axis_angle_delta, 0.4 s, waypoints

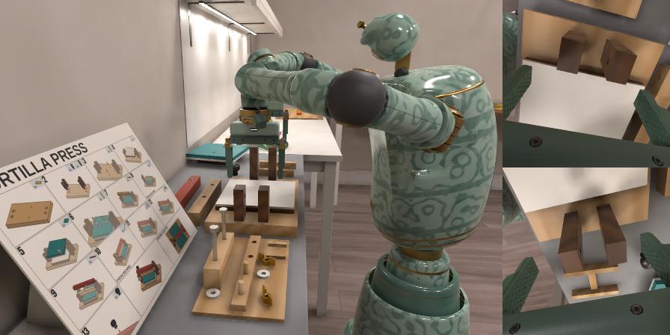R 493 33 177, 0 -19 -98, 100 2 0, 110. L 491 261 140, -1 5 -100, 100 1 -1, 110. Base. Camera 391 1069 397, 13 -95 -29, -99 -13 -1

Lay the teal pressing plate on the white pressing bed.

right position: 0.0 0.0 0.0; rotation: -0.46 -0.60 -0.66 0.1
left position: 0.0 0.0 0.0
base: 0.4 -0.3 -0.3
